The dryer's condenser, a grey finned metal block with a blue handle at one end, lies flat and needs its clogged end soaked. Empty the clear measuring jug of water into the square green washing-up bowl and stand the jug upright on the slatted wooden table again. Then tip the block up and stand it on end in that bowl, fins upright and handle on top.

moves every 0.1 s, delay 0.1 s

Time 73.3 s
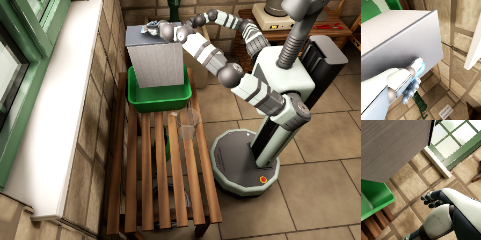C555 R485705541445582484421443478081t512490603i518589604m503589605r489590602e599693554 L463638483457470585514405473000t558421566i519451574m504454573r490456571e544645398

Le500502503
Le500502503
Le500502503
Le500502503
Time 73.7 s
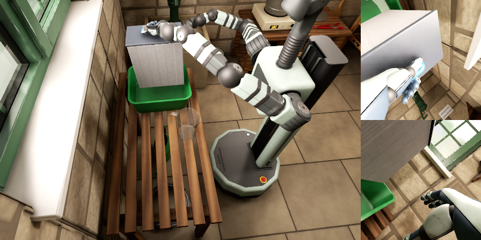C555 R485705541445582484421443478081t512490603i518589604m503589605r489590602e599693554 L463638483457470585514405473000t558421566i519451574m504454573r490456571e544645398

Le500502503
Le500502503
Le500502503
Le500502503
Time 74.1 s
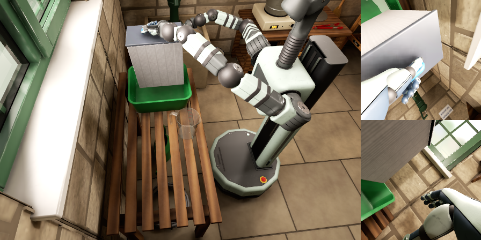C555 R485705541445582484421443478081t512490603i518589604m503589605r489590602e599693554 L463638483457470585514405473000t558421566i519451574m504454573r490456571e544645398

Le500502503
Le500502503
Le500502503
L504500499e499504502
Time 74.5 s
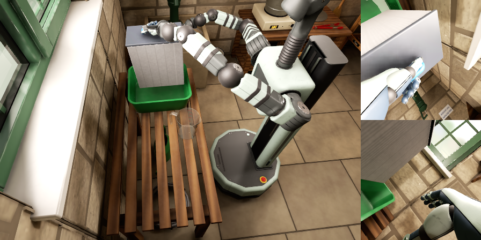C555 R485705541445582484421443478081t512490603i518589604m503589605r489590602e599693554 L463638483457470585514405474000t558421566i519451574m504454573r490456571e544645398

L502506499500500498500e497507500
L500513500e495512497
L499520500500501499500e492516494
L500525500e491518491
